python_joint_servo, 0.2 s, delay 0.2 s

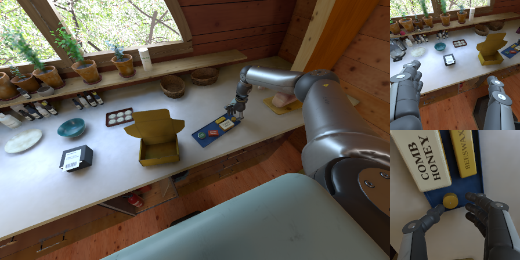R joints 86 51 -108 62 -67 3 98, 605 -500 31, 8 -8 -99, 99 8 7, 40, tips 0 -30 145, 23 28 147, 0 28 147, -23 28 147. L joints 113 147 -53 138 -76 44 170, 241 470 428, 82 -24 -52, -33 -94 -9, 126, tips 0 76 145, 23 -74 147, 0 -74 147, -23 -74 147. Torso joints 719. Base. Head -21 51. Camera 123 -28 663, 58 -23 -78, -36 -93 0
right.servo_j([1.505, 0.887, -1.890, 1.074, -1.162, 0.044, 1.719])
right.gripper.move(0.040)
right.move_thumb(0.000, -0.030, 0.145)
right.move_index(0.023, 0.028, 0.147)
right.move_middle(0.000, 0.028, 0.147)
right.move_ring(-0.023, 0.028, 0.147)
left.servo_j([1.965, 2.558, -0.926, 2.400, -1.325, 0.765, 2.967])
left.gripper.move(0.126)
left.move_thumb(0.000, 0.076, 0.145)
left.move_index(0.023, -0.074, 0.147)
left.move_middle(0.000, -0.074, 0.147)
left.move_ring(-0.023, -0.074, 0.147)
torso.move(0.719)
base.move(0.000, 0.000, 0.000)
head.move(-0.373, 0.897)

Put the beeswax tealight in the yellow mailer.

right.servo_j([1.492, 0.877, -1.901, 1.039, -1.162, 0.093, 1.639])
right.move_index(0.023, 0.028, 0.146)
right.move_ring(-0.023, 0.028, 0.146)
